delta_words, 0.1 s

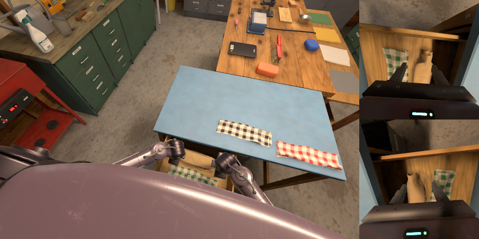R 203 781 179, 12 98 15, -27 17 -95, 66. L -19 782 242, -2 98 18, 27 -17 95, 66. Base. Camera 1617, 0 86 52, 100 0 0

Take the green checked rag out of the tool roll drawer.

R left 6 down 3 near 10 tipnear 1 tipleft 1 close 8 L down 3 near 11 tipnear 1 close 8 B500500500
